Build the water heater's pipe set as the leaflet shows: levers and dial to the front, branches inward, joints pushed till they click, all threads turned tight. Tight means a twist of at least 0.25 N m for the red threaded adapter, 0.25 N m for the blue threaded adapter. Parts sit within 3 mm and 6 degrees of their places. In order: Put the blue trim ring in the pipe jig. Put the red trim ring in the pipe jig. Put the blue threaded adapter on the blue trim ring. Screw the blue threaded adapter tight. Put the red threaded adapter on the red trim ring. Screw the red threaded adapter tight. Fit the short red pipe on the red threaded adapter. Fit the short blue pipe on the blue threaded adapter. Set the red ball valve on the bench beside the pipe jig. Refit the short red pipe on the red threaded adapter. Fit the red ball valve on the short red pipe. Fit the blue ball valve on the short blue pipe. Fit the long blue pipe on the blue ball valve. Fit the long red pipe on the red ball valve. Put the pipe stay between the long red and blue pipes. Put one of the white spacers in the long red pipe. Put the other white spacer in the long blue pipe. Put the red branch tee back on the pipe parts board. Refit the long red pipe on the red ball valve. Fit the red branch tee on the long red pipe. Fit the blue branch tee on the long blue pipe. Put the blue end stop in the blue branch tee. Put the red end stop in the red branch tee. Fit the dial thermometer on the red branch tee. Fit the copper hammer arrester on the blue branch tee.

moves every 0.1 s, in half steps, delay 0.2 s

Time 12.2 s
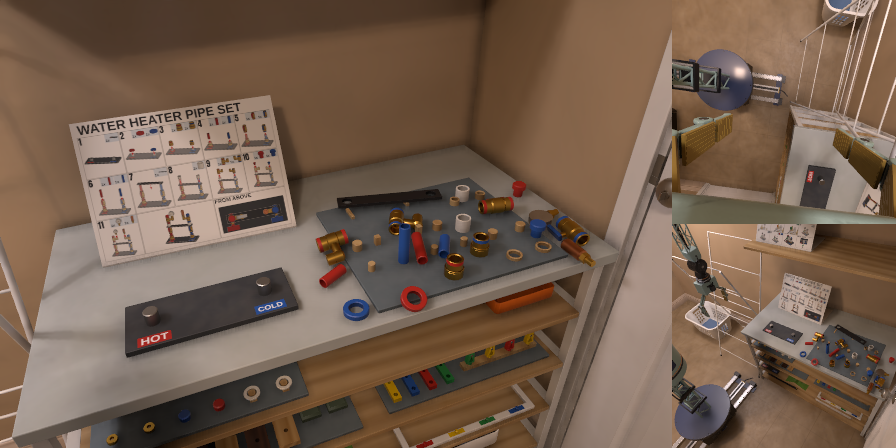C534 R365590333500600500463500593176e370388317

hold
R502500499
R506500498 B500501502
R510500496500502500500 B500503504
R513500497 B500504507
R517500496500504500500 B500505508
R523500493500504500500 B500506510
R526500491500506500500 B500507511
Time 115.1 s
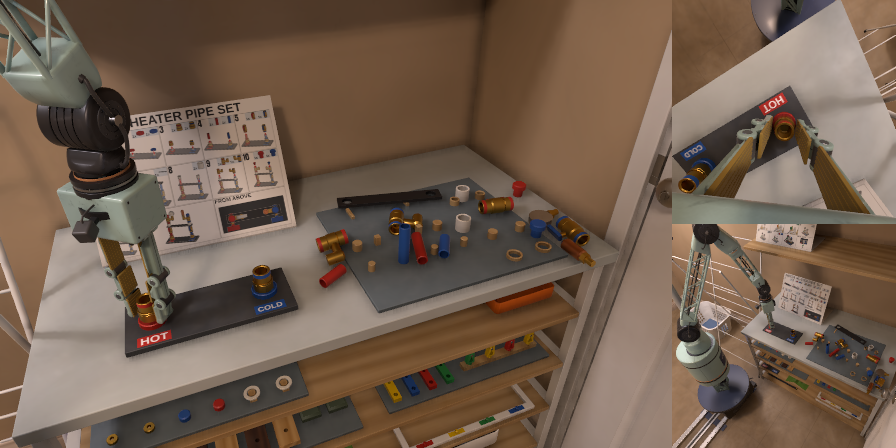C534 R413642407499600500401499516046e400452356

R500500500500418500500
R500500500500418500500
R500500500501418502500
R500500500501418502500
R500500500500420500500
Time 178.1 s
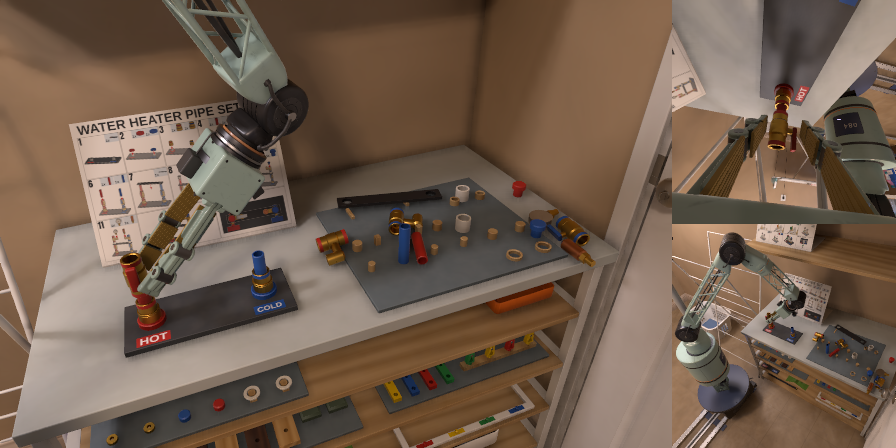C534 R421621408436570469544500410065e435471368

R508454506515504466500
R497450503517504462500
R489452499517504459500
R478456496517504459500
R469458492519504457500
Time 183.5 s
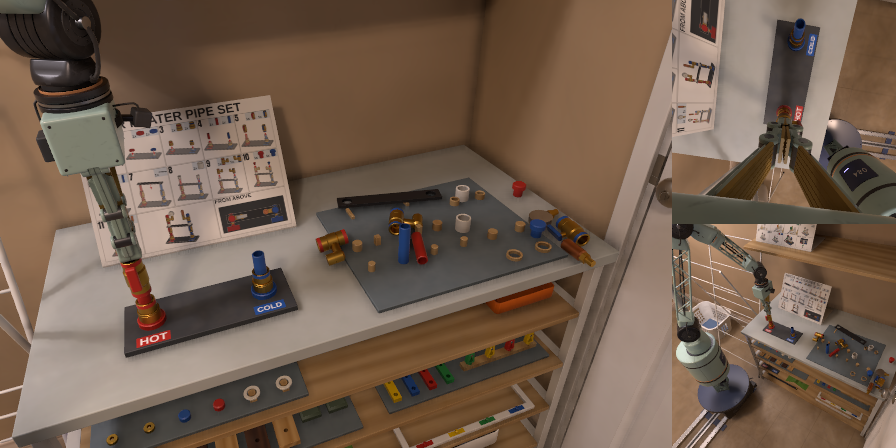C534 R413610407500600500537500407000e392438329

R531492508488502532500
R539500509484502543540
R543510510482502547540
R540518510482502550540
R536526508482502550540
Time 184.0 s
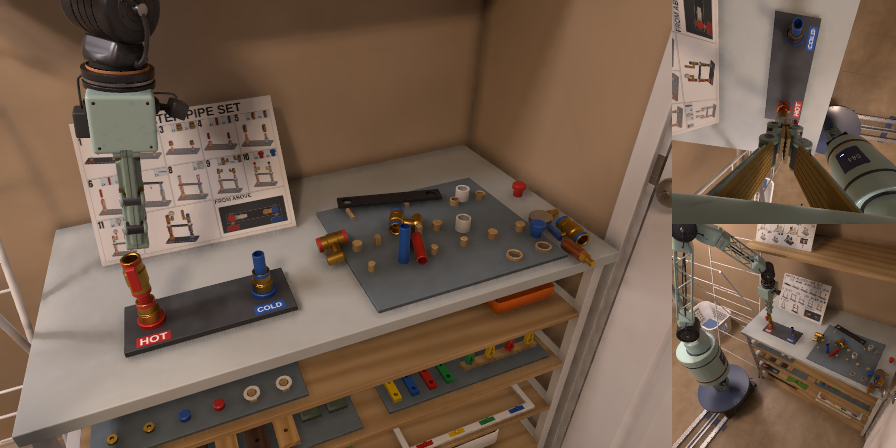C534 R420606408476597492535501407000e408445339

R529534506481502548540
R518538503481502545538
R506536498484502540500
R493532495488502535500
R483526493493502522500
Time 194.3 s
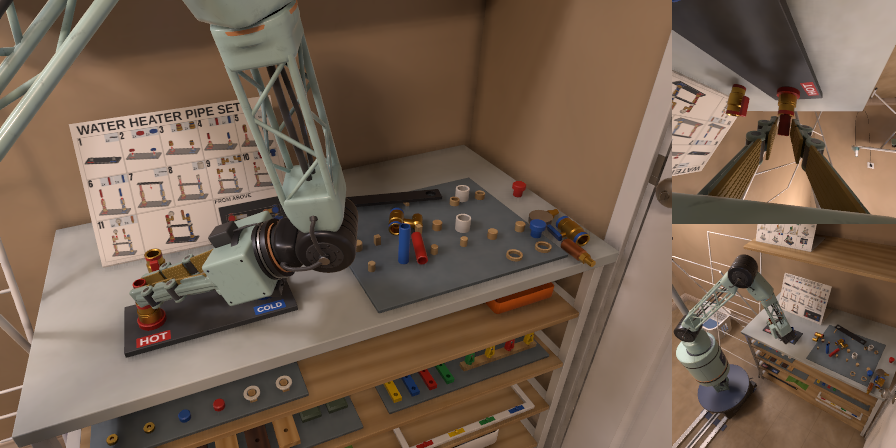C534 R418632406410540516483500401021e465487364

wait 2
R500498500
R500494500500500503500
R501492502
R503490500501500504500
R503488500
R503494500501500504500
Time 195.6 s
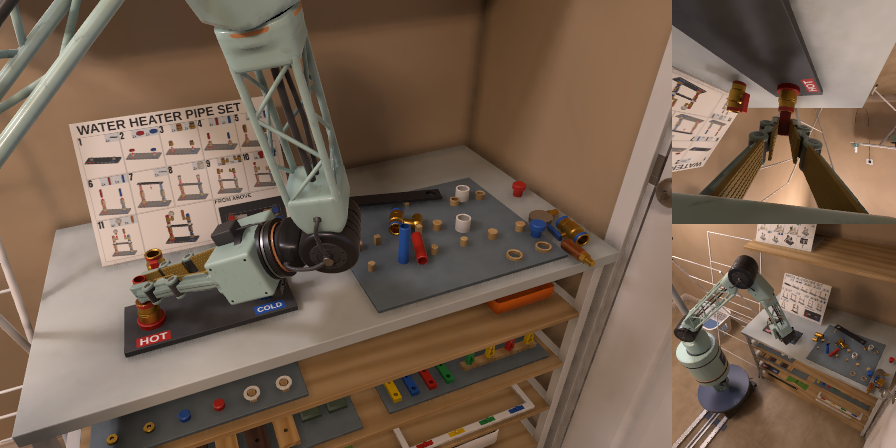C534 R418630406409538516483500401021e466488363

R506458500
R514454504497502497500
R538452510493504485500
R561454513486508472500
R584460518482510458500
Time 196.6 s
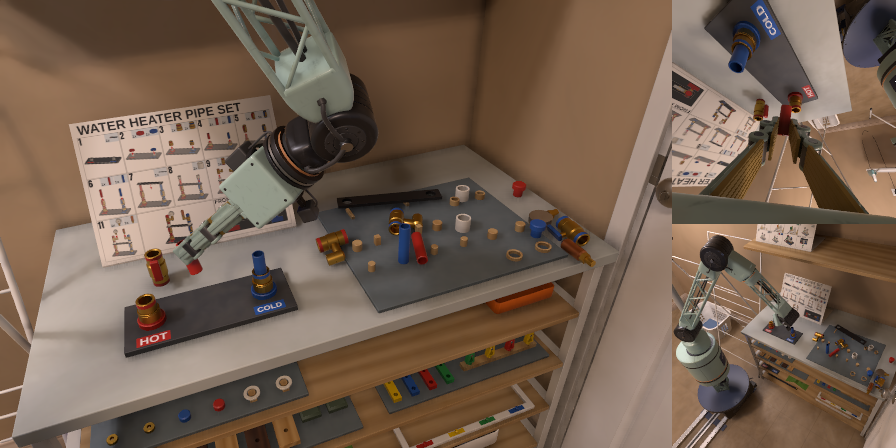C534 R447613411438577512468490406021e444460344

R606516525475514437500
R606526525475514437500
R599536523476514439500
R591546522477512440500
R575556520477512443500
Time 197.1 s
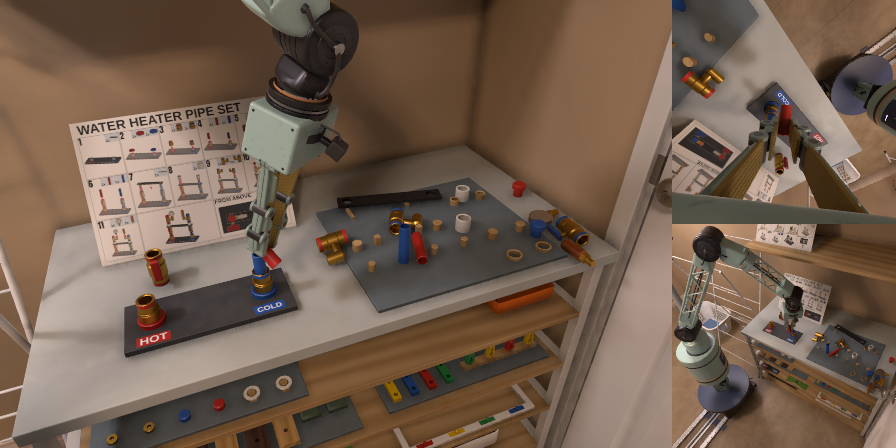C534 R471616417478597499453488413021e434458349

R560564514479510445500
R545568512481508450500
R532570509483508456500
R519570507488506465500
R511566504491502474500
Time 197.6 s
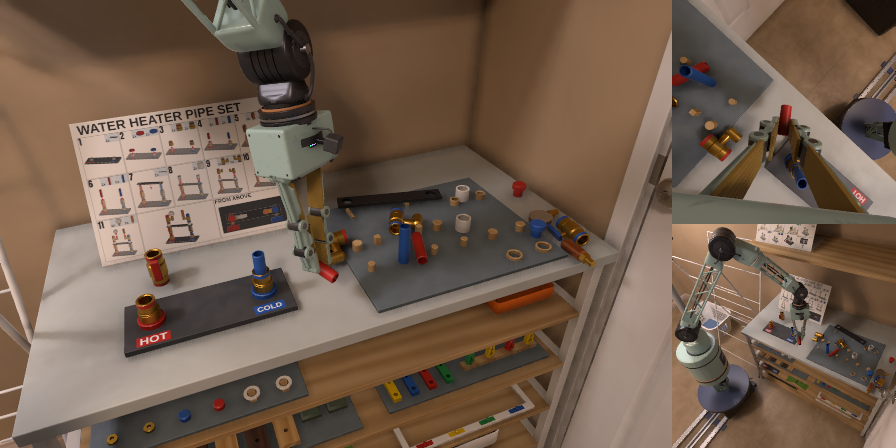C534 R488632420518596481440495420021e430468367

R504550502495500485500
R500536500
R499518498
hold
hold
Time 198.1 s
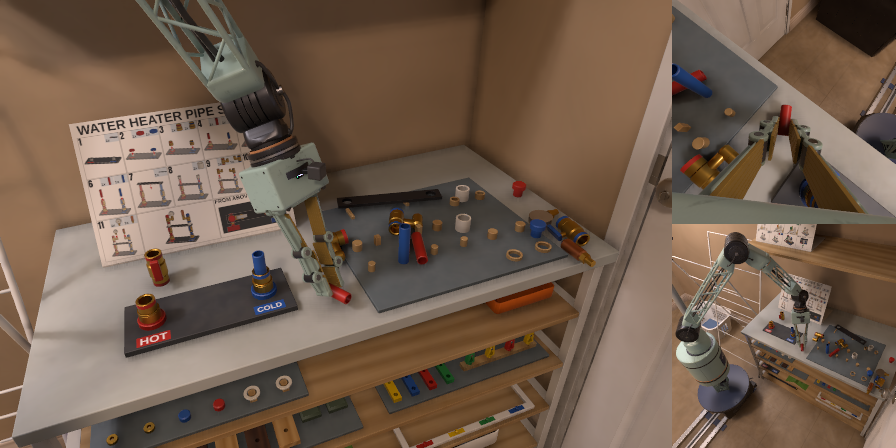C534 R490645421531591474438499422021e430476377

hold
R500506500
R500512500
R500514500
R500510500
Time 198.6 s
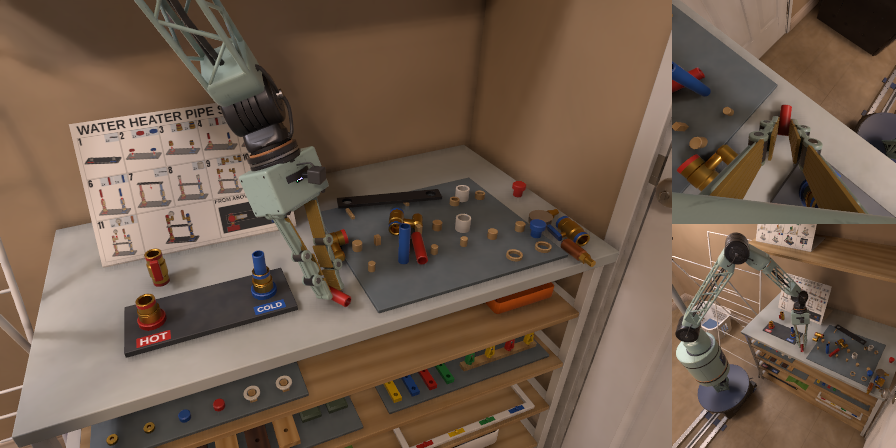C534 R490646421531592475438500422021e430476377

R500506500
hold
hold
R500502500500500500512
hold
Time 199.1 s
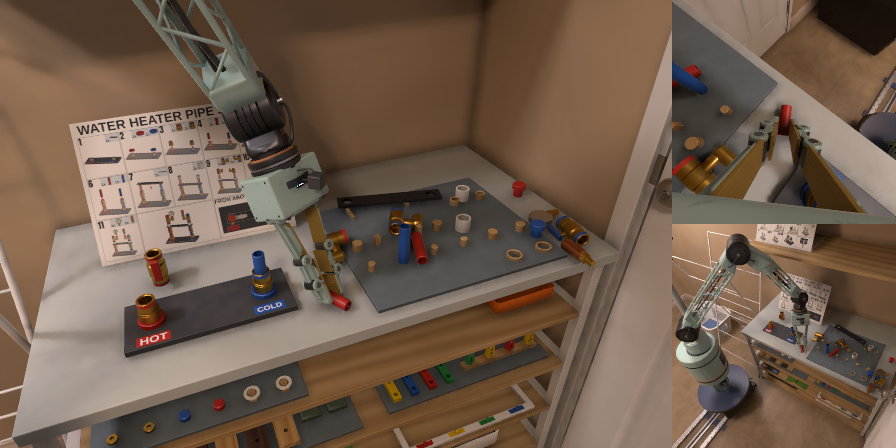C534 R490648421531591475438500422021e431477378

hold
hold
R500496500
R495484504
R491470508
R491464508505500506500
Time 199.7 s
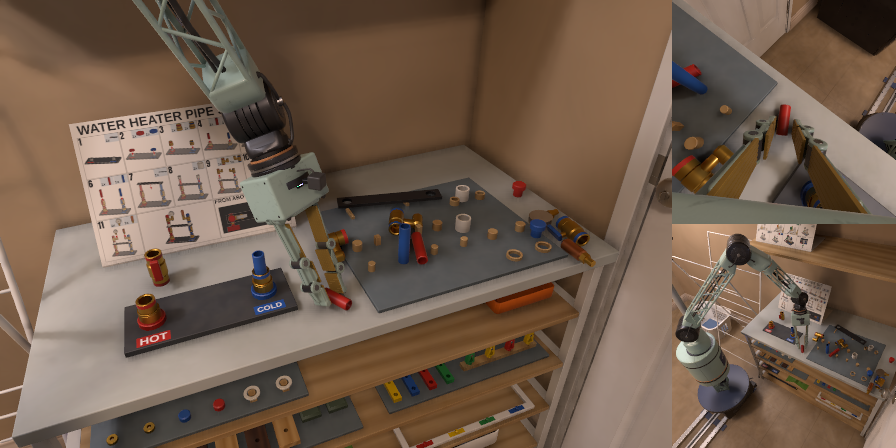C534 R490647421531591475438500422033e430477378

R497468503510500512500
R508478493517500523500
R515484487523500530500
R523490483527500537500
R523492483530500538500
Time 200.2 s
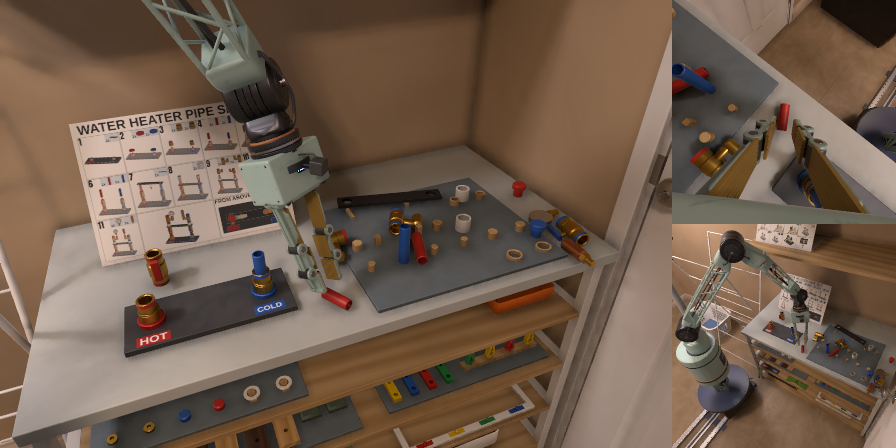C534 R490640422522596483438500421033e433469367

R523496483530502538500
R521498482530502538500
R524500482531500539500
R526500481534500542500
R530502480536500548500
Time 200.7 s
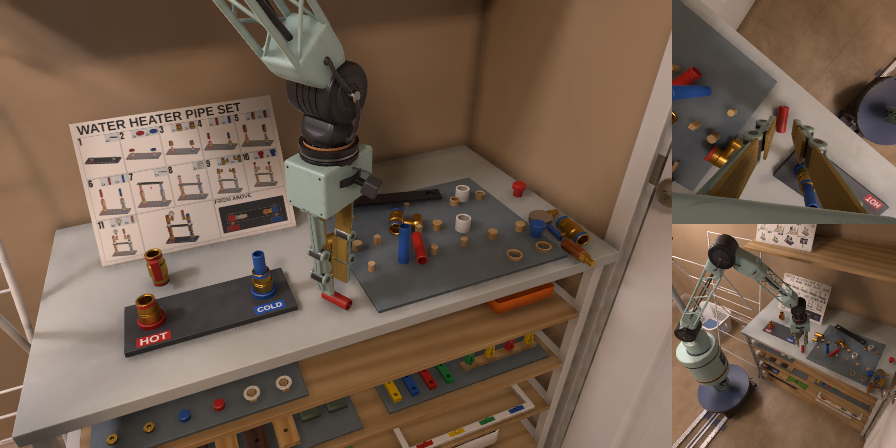C534 R495638417492599506438500422033e451468351

R531504478539500551504
R533506477543502553500
R533506477544502554500
R533508477543502553500
R528510481539500548500
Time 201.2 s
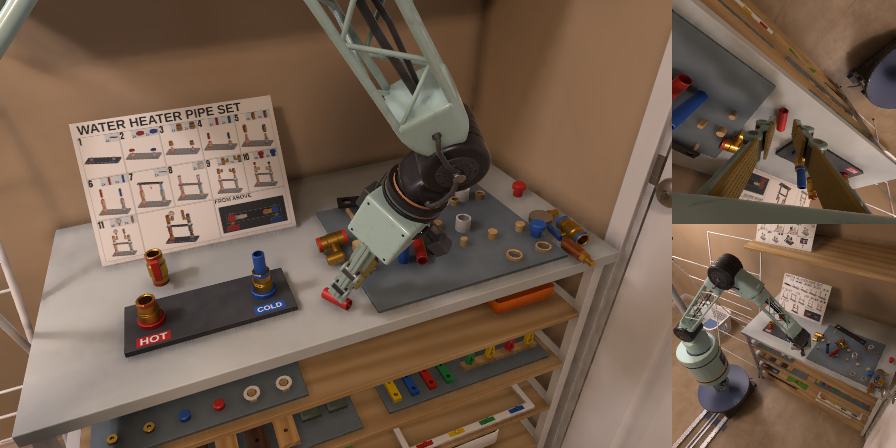C534 R502638411454582535438499421037e480482339

R519512486533502538500
R513518491526502530500
R499516498517502520500
R492518507509502511500
R488510508505500506500
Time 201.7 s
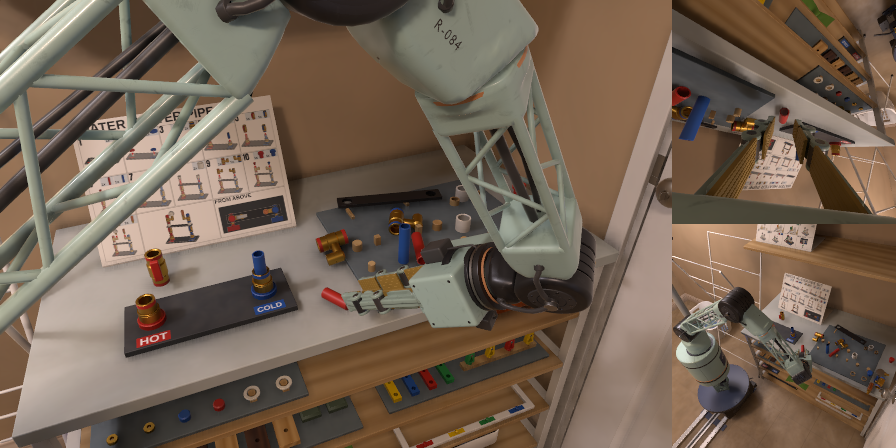C534 R507642408432550554438500422037e502504333

hold
hold
hold
R491508508
R482512516497500500500
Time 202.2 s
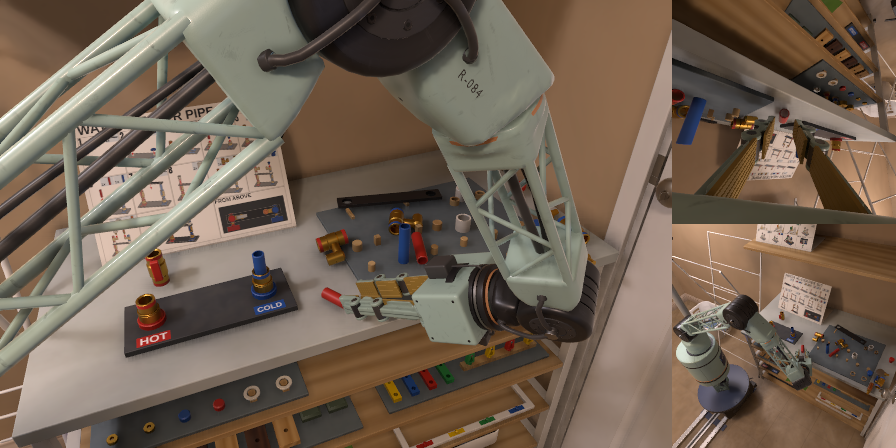C534 R506643409431547555438500422037e504507334

R476518521
R477516520
R482516516
R485512513
R486508512
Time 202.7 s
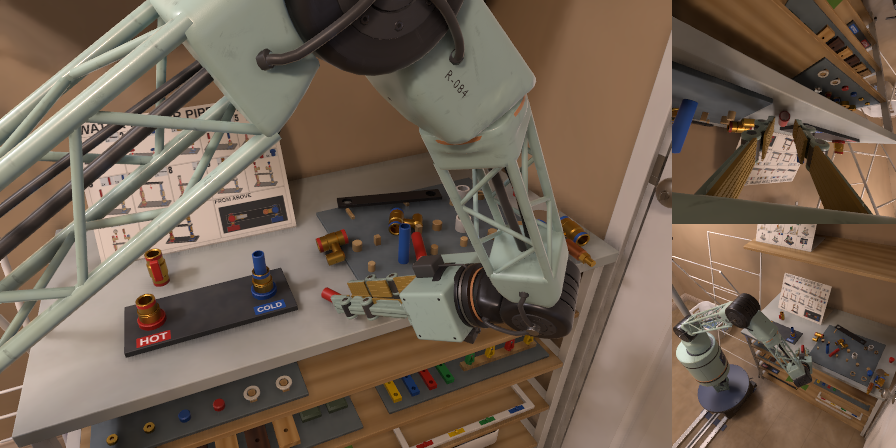C534 R501647413430547554438499421037e502508338

R489506509
hold
hold
R500498500500500500463
hold
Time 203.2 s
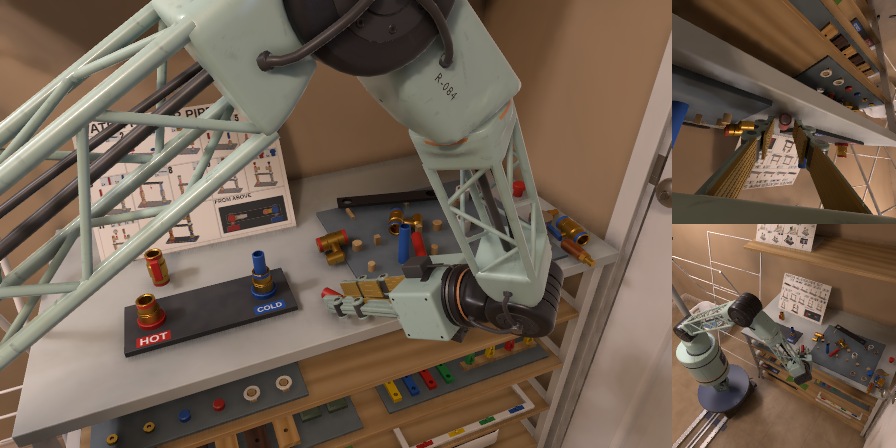C534 R499649415431547554438499421037e502509340

hold
hold
hold
hold
hold
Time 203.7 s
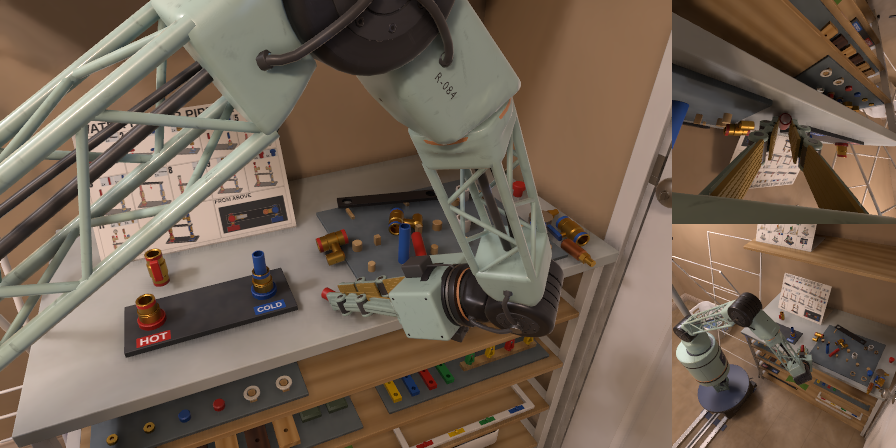C534 R499648415431547554438499421020e502509340

hold
R499482498
R497462500497502500500
R493436498489510499500
R486424499476516500500
R476422497466524500500
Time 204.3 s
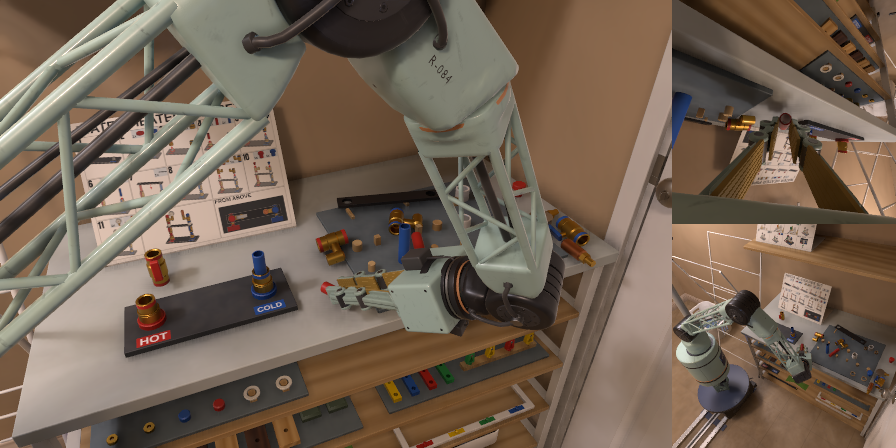C534 R498641415432549555435497424020e498502338

R467430499460528500500
R456436498457532500500
R445440497455534500500
R438446495453534501500
R432454495452534502500
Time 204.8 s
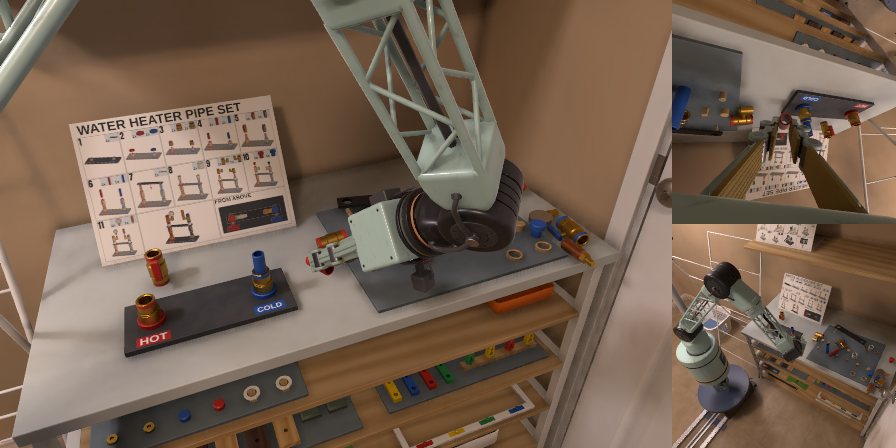C534 R488623414447567552417474450020e472473333

R428462496453532501500
R428470496455532500500
R431476496456530501500
R432482495459528501500
R431486496460528503500
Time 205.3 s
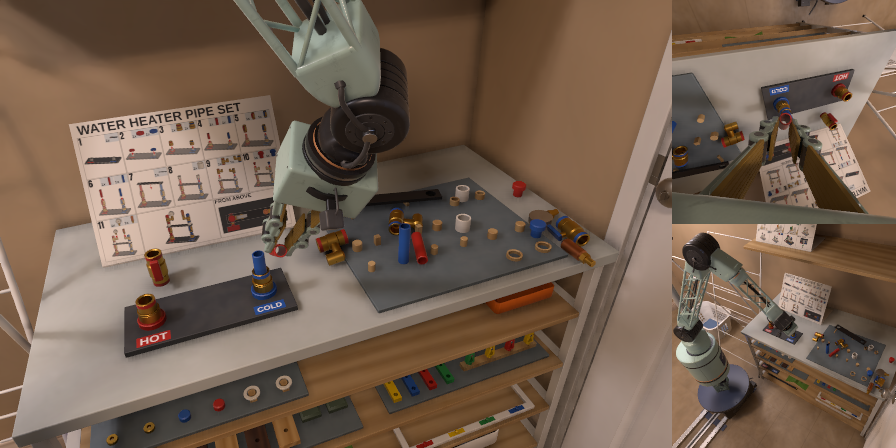C534 R470614413461585536408461492020e444454332

R431490496460528503500
R434492497460528503500
R432496495460528503500
R429498495460530503500
R425500496460532503500
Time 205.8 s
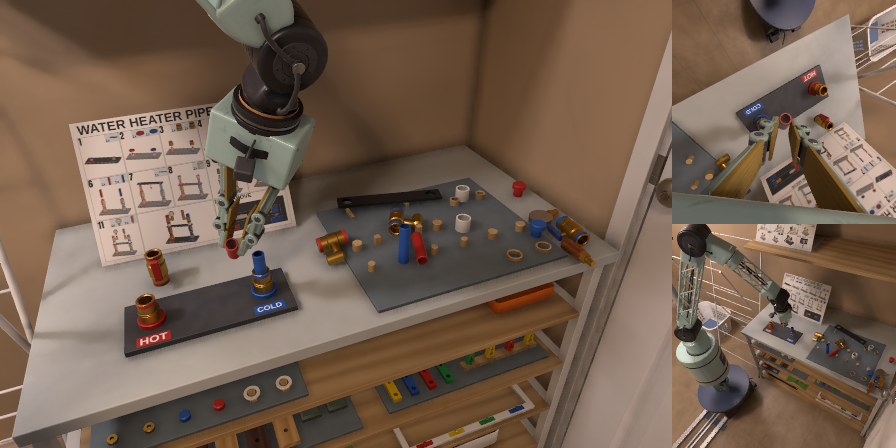C534 R450611411468594512413465534020e427448335

R421504494456534504500
R417510492453536504500
R414516495451536505500
R413520494451536505500
R421530494459532504500
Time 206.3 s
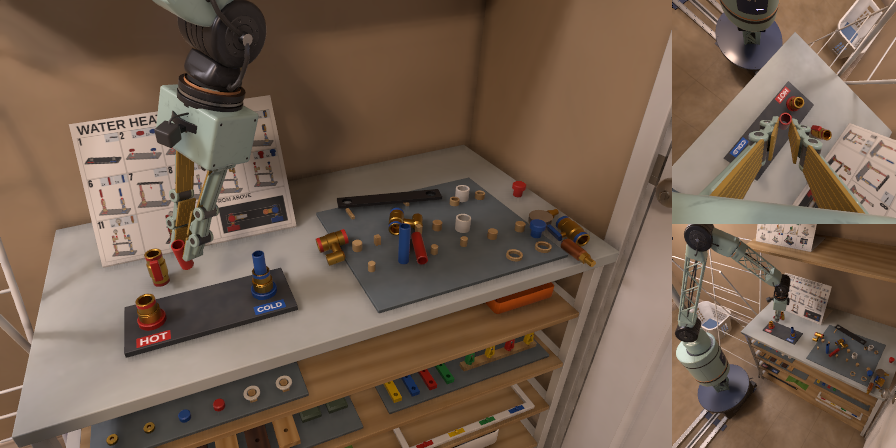C534 R431612410467594488428484568020e418451347

R432536495470524505500
R452538496484514506500
R473534497494508505500
R490522498
R500512500
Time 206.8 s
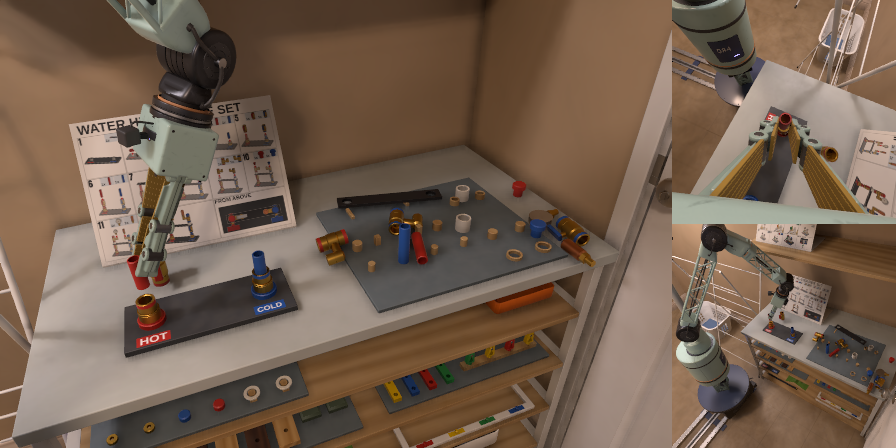C534 R416621409462588472442501581020e416458361

hold
R500500500
hold
hold
R501510502498500501500
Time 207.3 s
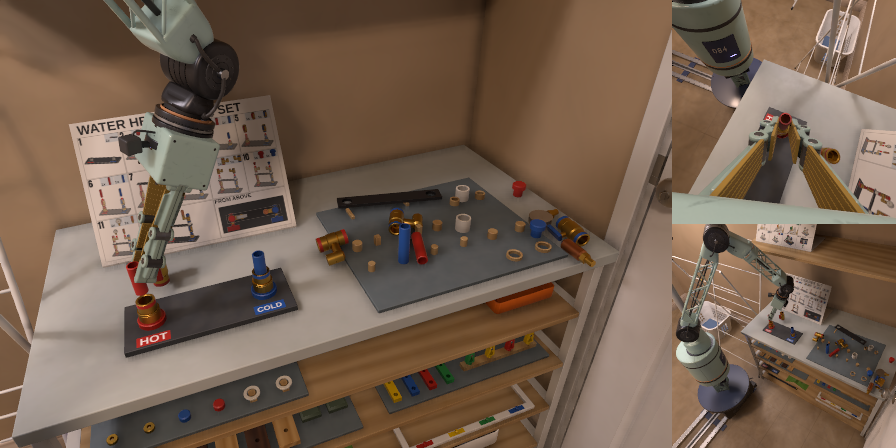C534 R416622409462588473443500582020e416459361

R501518502497498503500
R501522502
R500516500
R500512500
R500508500
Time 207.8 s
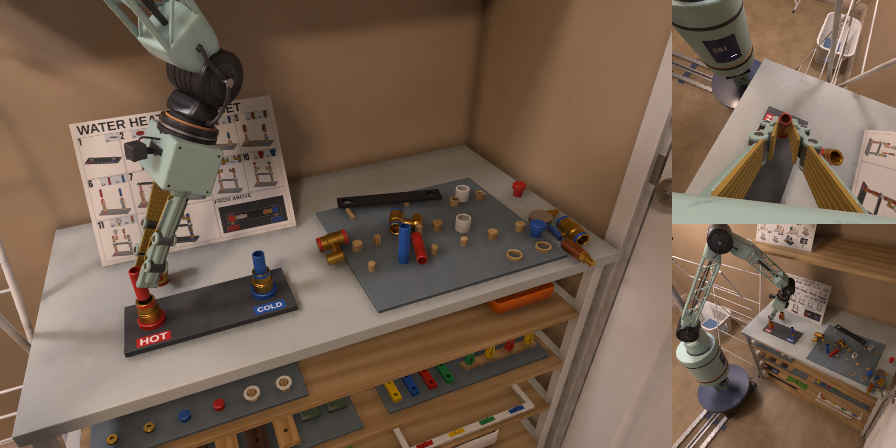C534 R416626409461587472442500581020e418462365

R500508500
R500508500
hold
hold
hold
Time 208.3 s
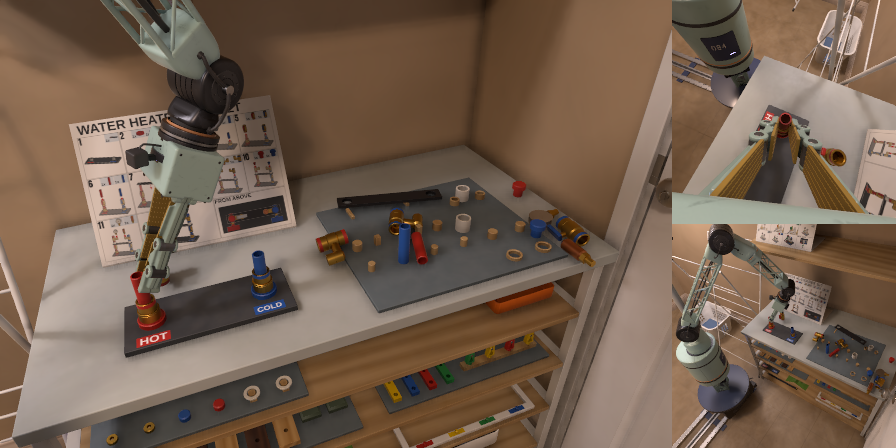C534 R416628409461588472442500581020e419462366

R500508500
R500514500
R500516500
R500512500
R499516498502502499500
R496518498503502497500
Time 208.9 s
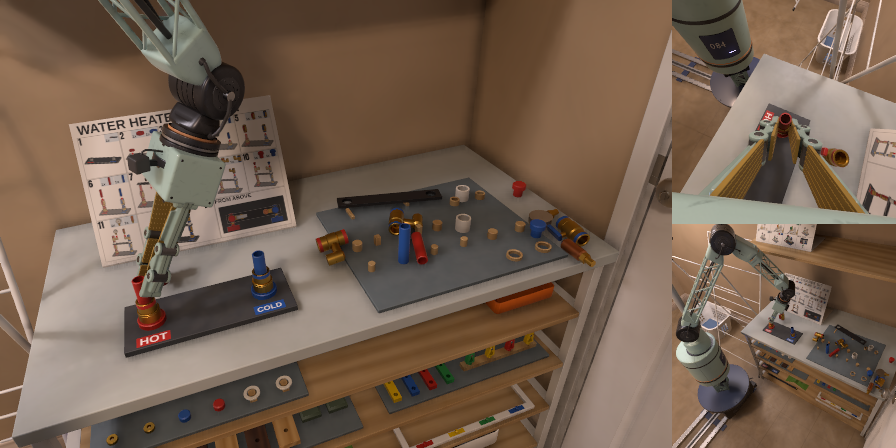C534 R416631409461588472442500581020e419464367

R496518498505500496500
R496524498503500495500
hold
hold
R497514500500500497500
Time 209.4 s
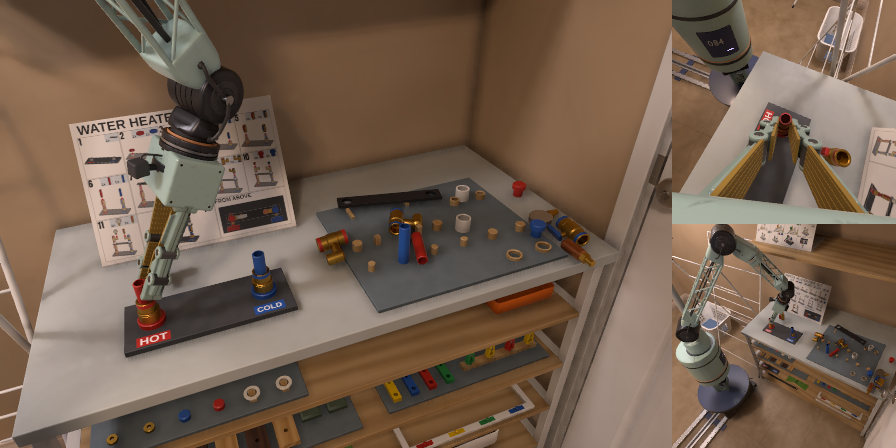C534 R416632409461588473442500582020e419464367

R498504501500500500500
R501498502498500501500
R501494502
R501494502498500501500
hold
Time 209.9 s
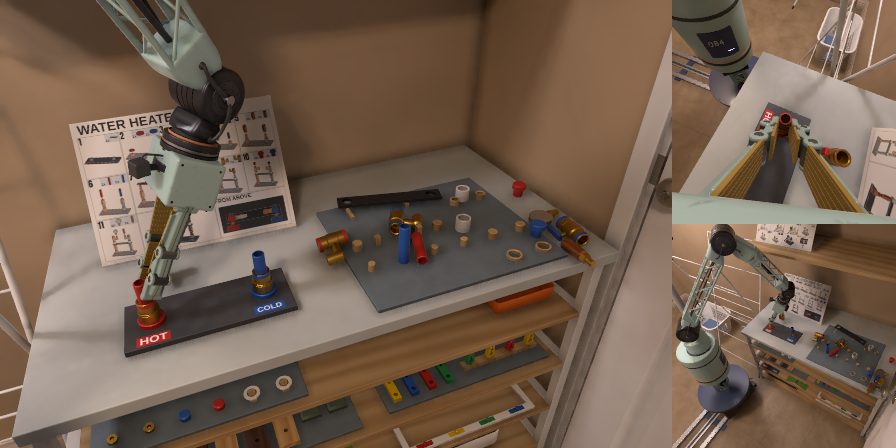C534 R416632409461588472442500582020e420464367

hold
R501494502498500501513
hold
hold
hold
hold
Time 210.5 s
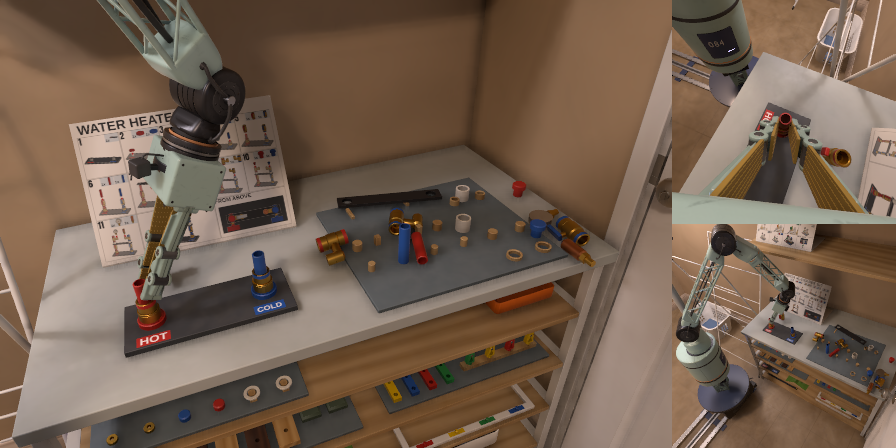C534 R416631409461588472442500582032e420464367

hold
R503492503
R509478508
R516468515
R520466523498502504500
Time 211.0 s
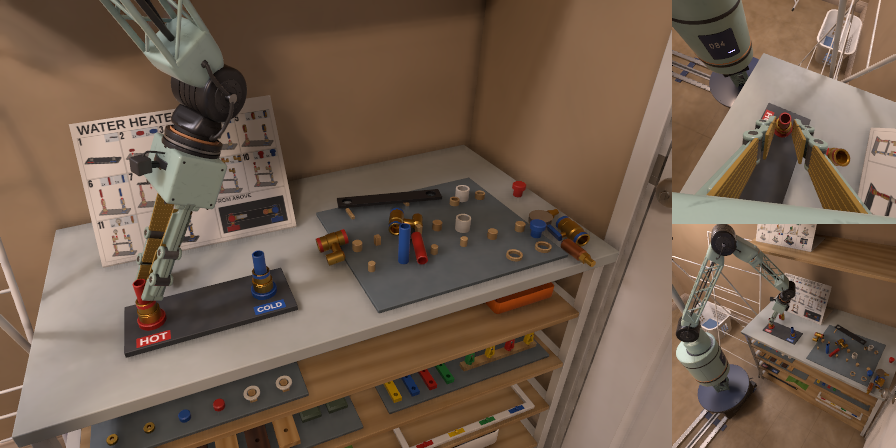C534 R417630410460587472442500582033e420463366

R521472537495506510500
R521486555492512515500
R519506574489516518535
R516528586487518522500
R508544588488520526500
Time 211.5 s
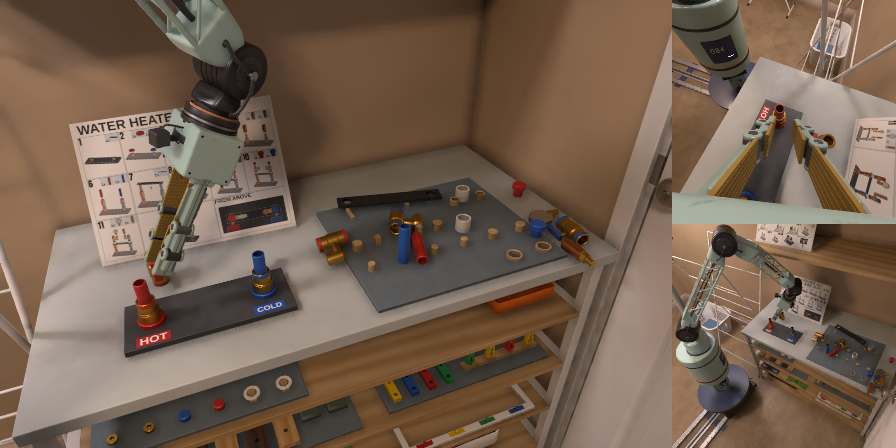C534 R423623422452583471448500586033e426470372

R498556581488520526500
R487558561491518523500
R478556542494516518500
R476544518499512511500
R479530503501508504500
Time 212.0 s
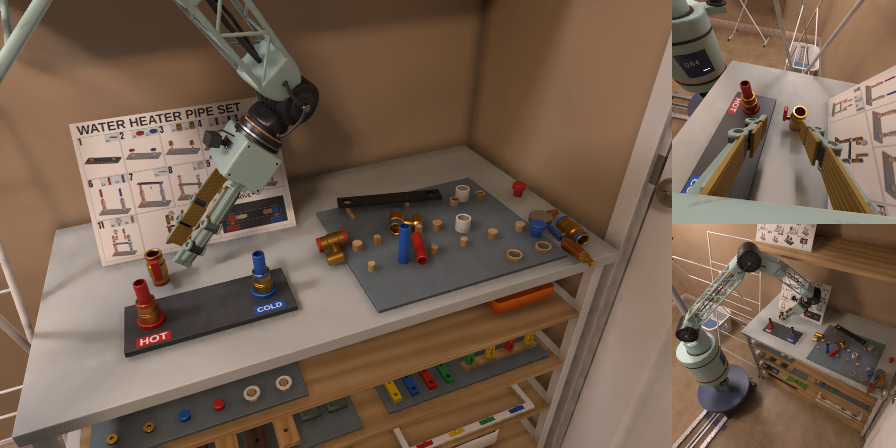C534 R422635439434569470460501591068e439495391

R486516496
R493506498
hold
hold
R490510495
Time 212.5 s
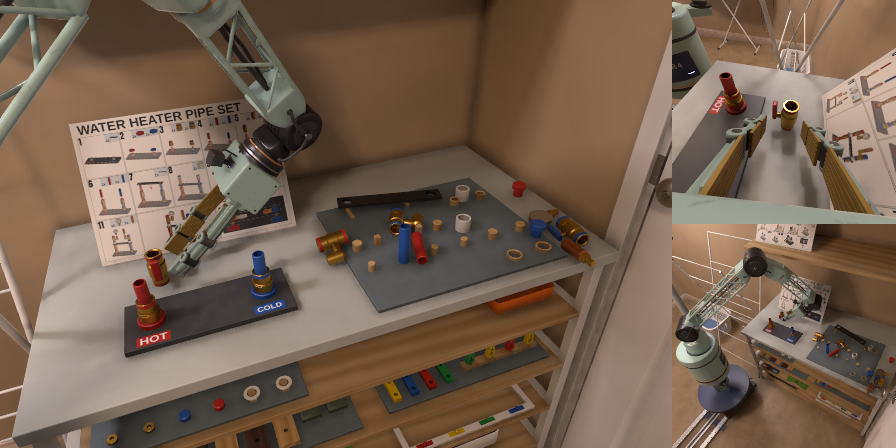C534 R418640440431567473464500593068e439497392

R479518491500502500500
R474524491
R474524491502502499500
R477522491
R481516493
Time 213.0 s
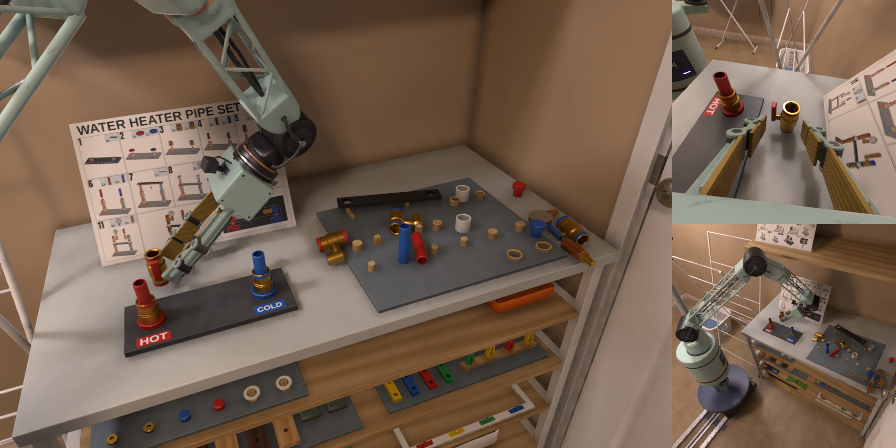C534 R414644439431567473465500594068e438497393

R488512495
R489510496
hold
R499502498
R500500500500500500473
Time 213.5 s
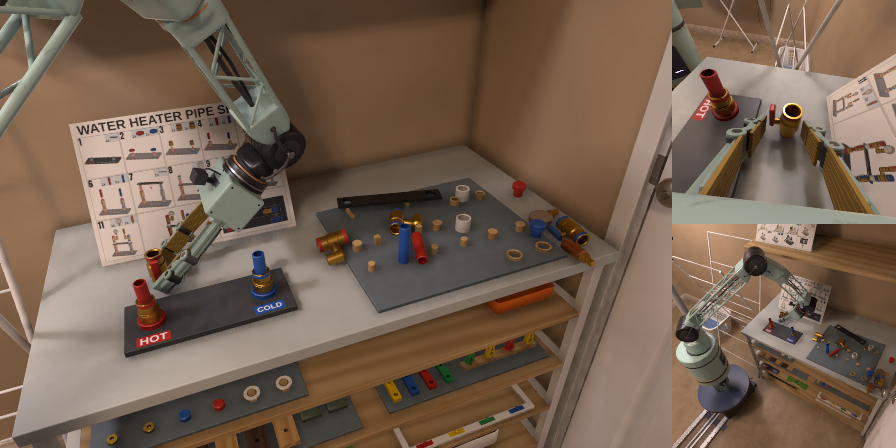C534 R410648437431567474465500594068e437498394

R500500500
hold
hold
hold
hold
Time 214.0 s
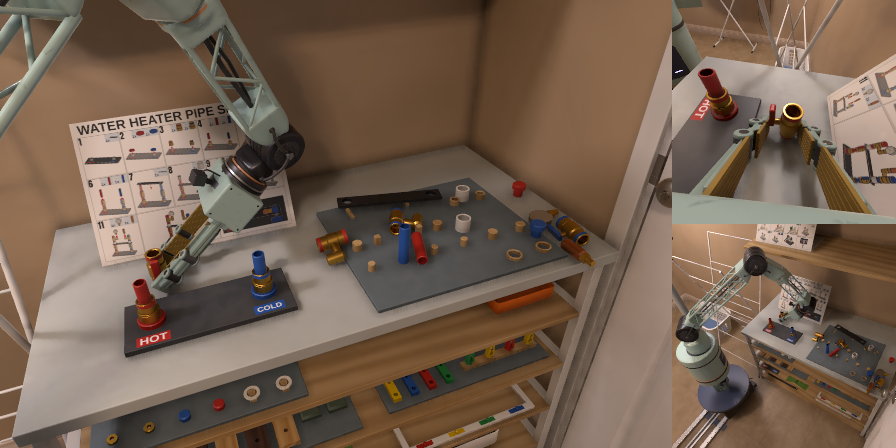C534 R410648437431567474465500594053e437498394

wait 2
R500484500
R500466500
R500440494
R504422489
R506410474
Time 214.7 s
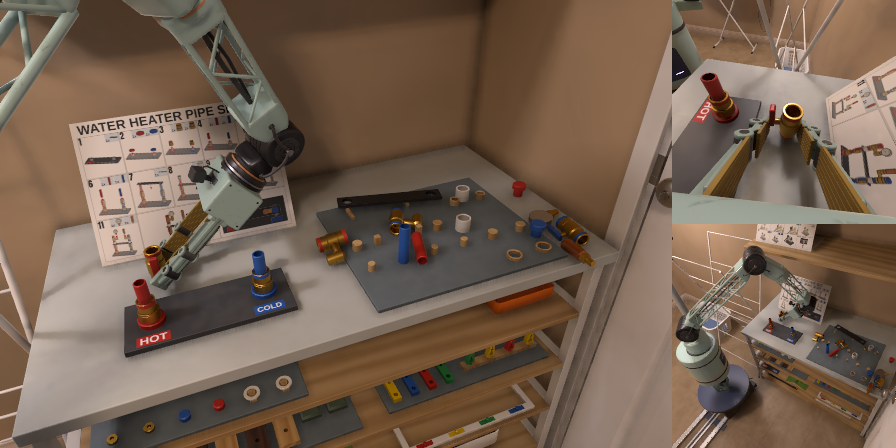C534 R410641437431568474465500594052e435493391

R509408461
R511414448498500504500
R515422437
R515434426
R516446420
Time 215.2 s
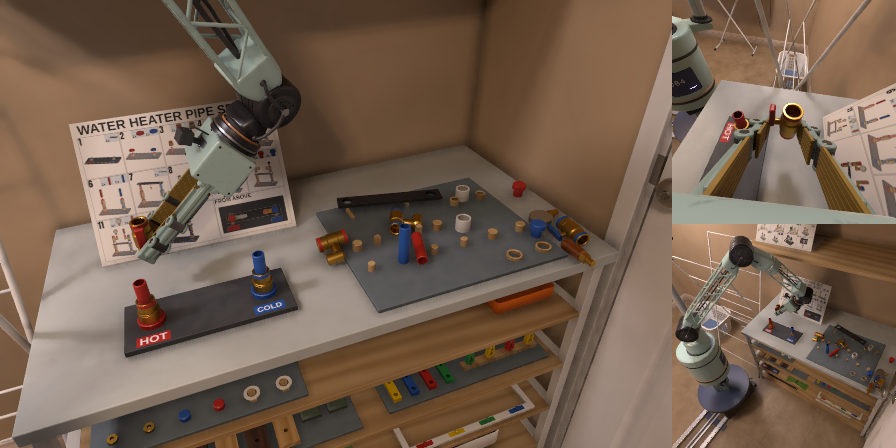C534 R412621427431568476466499594052e432475375

R515468426
R515488434
R511512451
R508524467496498501500
R504528483
